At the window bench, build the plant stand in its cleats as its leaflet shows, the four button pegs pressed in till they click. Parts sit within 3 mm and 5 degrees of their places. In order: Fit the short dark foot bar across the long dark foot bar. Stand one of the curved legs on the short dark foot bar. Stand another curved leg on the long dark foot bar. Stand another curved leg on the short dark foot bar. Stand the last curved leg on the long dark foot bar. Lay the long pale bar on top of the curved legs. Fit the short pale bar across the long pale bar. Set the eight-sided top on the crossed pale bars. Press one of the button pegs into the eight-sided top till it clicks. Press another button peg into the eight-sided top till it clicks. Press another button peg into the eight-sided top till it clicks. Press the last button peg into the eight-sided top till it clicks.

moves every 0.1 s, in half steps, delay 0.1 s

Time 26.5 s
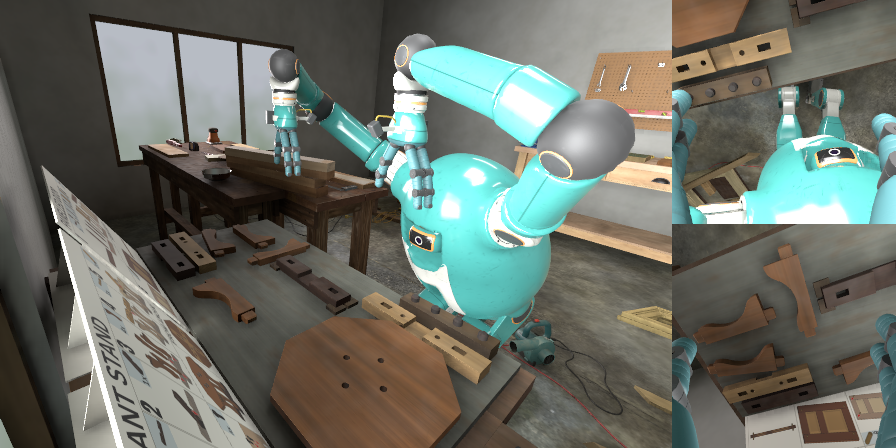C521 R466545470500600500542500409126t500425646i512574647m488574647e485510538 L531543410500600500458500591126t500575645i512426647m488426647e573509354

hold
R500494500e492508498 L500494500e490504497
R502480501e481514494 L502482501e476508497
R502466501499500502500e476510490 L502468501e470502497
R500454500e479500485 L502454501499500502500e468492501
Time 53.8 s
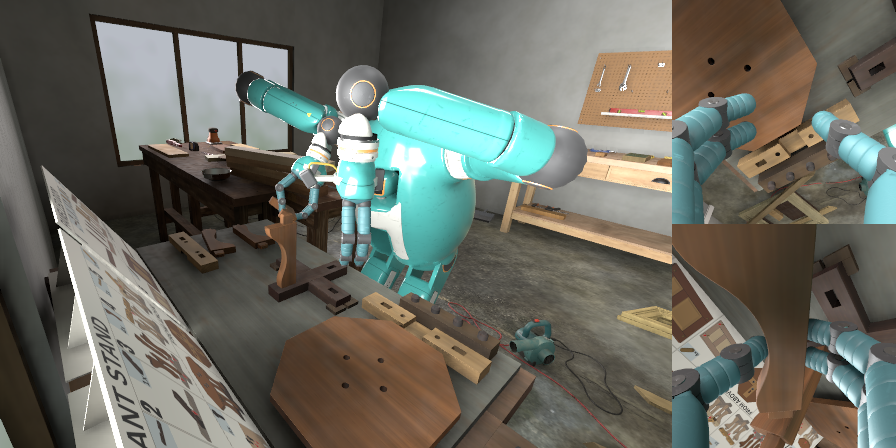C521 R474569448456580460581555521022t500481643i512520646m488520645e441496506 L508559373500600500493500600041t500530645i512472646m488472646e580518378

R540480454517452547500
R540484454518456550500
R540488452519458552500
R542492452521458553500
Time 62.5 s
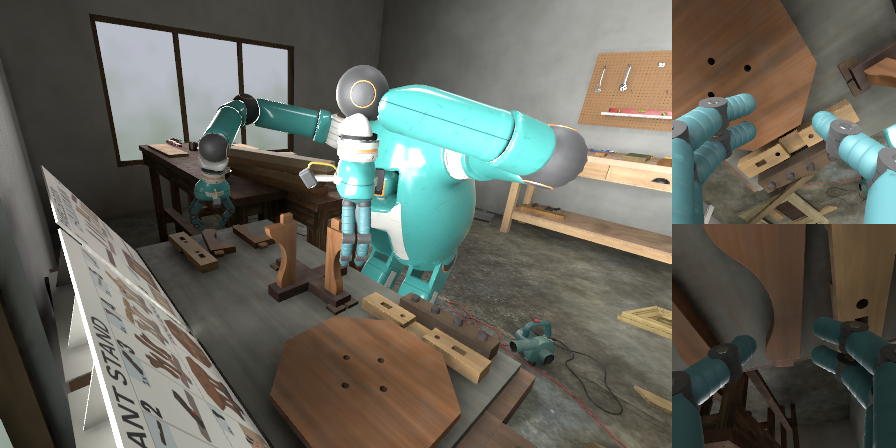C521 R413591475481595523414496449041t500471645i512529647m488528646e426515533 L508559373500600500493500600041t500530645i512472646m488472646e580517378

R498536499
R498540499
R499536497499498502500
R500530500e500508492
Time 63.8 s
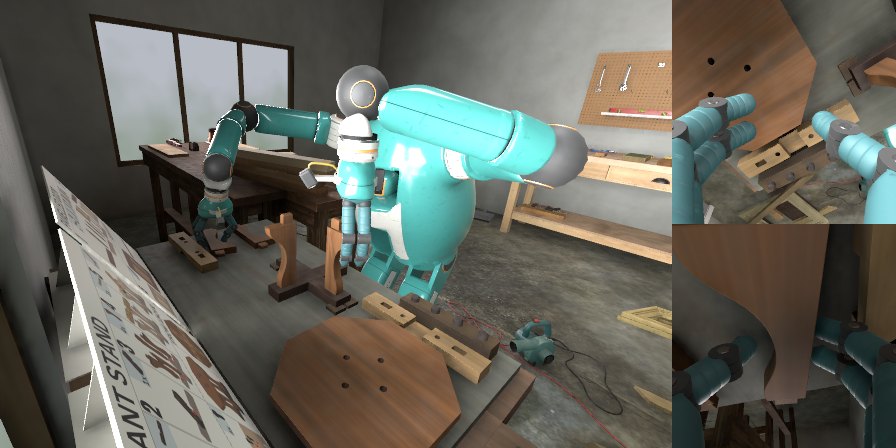C521 R414603475480595523414495449034t500475645i512525647m488525647e425520531 L508559373500600500493500600041t500530645i512472646m488472646e580517378

Rt500501499i500498499m500499499
R501502503t500509495i500493496m500494496
Rt500522489i500484492m500485493
R500496500t500529485i500478490m500479491
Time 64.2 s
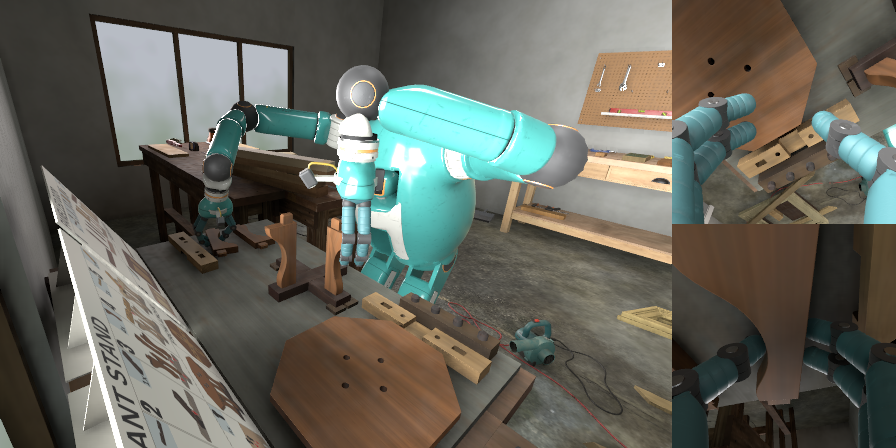C521 R414603475481595523414495449023t500480644i512520645m488520645e425520531 L508559373500600500493500600041t500530645i512472646m488472646e580517378

R500472500498500499500t500522490i500483494m500484494
R505444497495500496500t500520492i500483495m500484495
R524426491481498481500
R547424483466496468500t500523490i500480493m500481494
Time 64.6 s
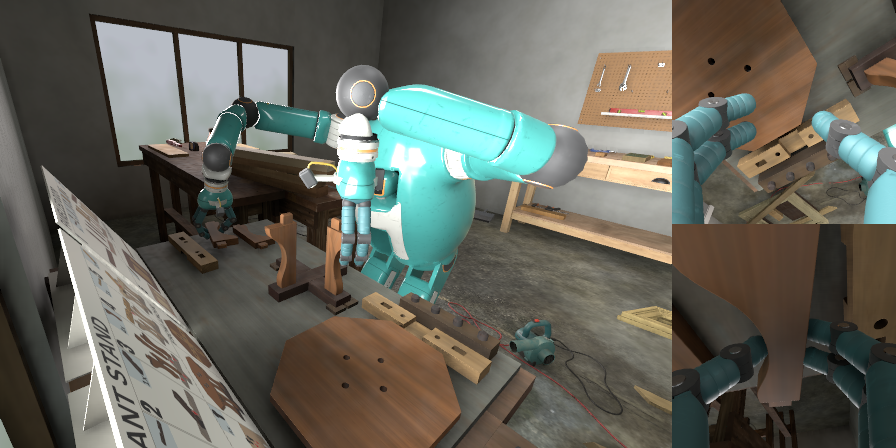C521 R416593474486598516414497448022t500481644i512520646m488520645e425516536 L508559373500600500493500600041t500530645i512472646m488472646e580517378

R569432473460494467500t500526487i500478491m500478492
R586442466460494467500t500529485i500475490m500476490e502486547
R594452460462496467500e503490539
R597458459463496470500i500476490e501500530
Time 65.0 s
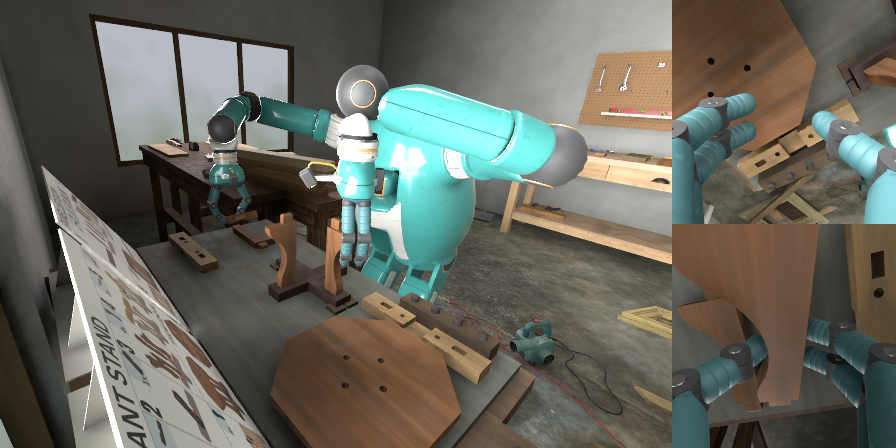C521 R434580466511599487416502445022t500481644i512520646m488519645e425512548 L508559373500600500493500600041t500530645i512472646m488472646e580517378

R598466459463496472500e500508527
R601472458463496472500e499514516
R601474458463496472500e498516512
R603480459463496472500e498520508
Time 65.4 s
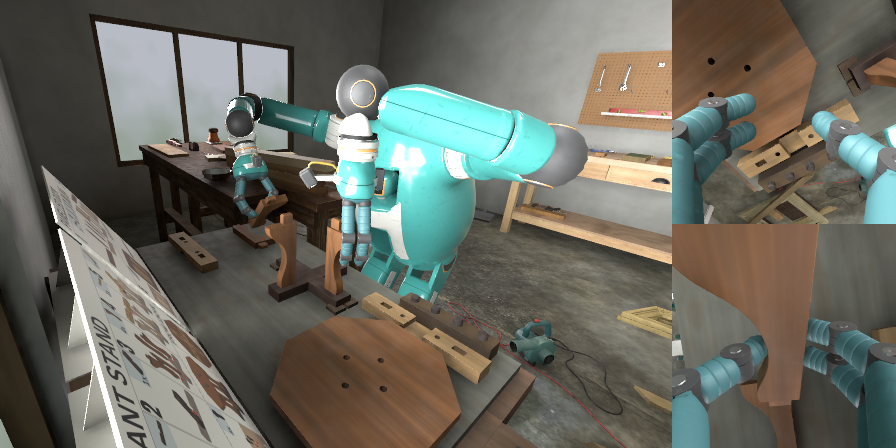C521 R457573457531587461419503442022t500481644i512520646m488519645e425515552 L508559373500600500493500600041t500530645i512472646m488472646e580517378

R603484457463496472500e496524501
R603488457463496472500
R603496457461496471500
R602502456458498472500
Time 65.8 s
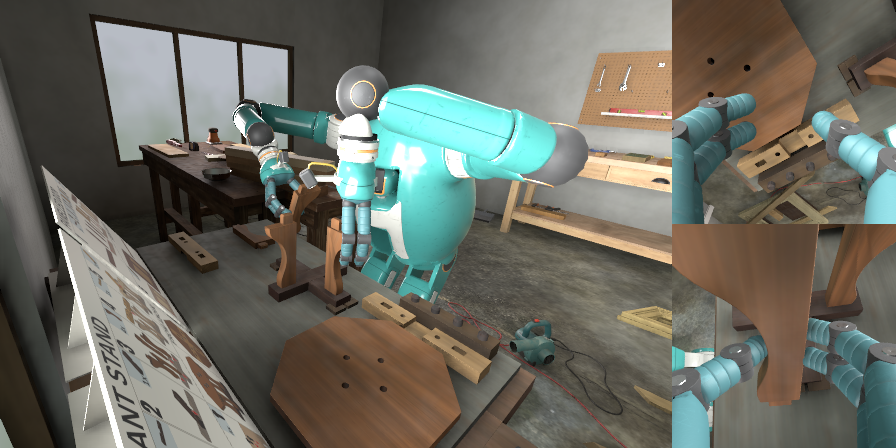C521 R480569447548564441421503439022t500481644i512520646m488519645e424522550 L508559373500600500493500600041t500530645i512472646m488472646e580517378

R592512461458498472500
R579522468458498472500
R555530479467498477500e502590482
R528532492479498487500
